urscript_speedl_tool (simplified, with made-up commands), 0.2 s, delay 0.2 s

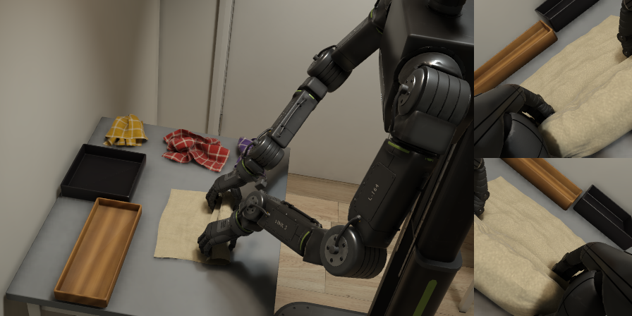R 83 1094 1129, 5 99 -13, -99 6 8, 41, tips 13 12 104, 17 66 105, 4 67 105, -11 67 103, -23 62 92. L 71 1093 995, 6 99 11, 100 -5 -8, 42, tips 13 -12 104, 18 -66 105, 4 -67 105, -11 -67 102, -24 -62 92. Base. Camera 1111, 7 63 77, 99 -11 0

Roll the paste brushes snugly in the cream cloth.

right: speedl(in_tool([0.003, -0.015, -0.008, 0.37, 0.01, 0.08]), a=5)
right: rq_move(171)
right: set_thumb([0.000, 0.000, 0.000])
right: set_index([0.000, 0.000, 0.000])
right: set_middle([0.000, 0.000, 0.000])
right: set_ring([0.000, 0.000, 0.000])
right: set_little([0.000, 0.000, 0.000])
left: speedl(in_tool([-0.003, 0.014, -0.004, -0.40, -0.04, -0.03]), a=5)
left: rq_move(168)
left: set_thumb([0.000, 0.000, 0.000])
left: set_index([0.000, 0.000, 0.000])
left: set_middle([0.000, 0.000, 0.000])
left: set_ring([0.000, 0.005, 0.000])
left: set_little([0.000, 0.000, 0.000])
set_base([0.000, 0.000, 0.00])
